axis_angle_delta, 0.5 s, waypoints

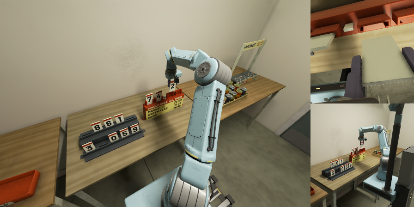R 589 -265 1076, 1 1 -100, 1 -100 -1, 50. Base. Camera 15 146 1520, 67 -35 -66, -46 -89 0

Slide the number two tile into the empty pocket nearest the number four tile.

position: 1.2 0.0 -1.2; rotation: -0.39 -0.76 -0.52 0.1; gripper: 4.0
base: 0.0 0.0 0.0
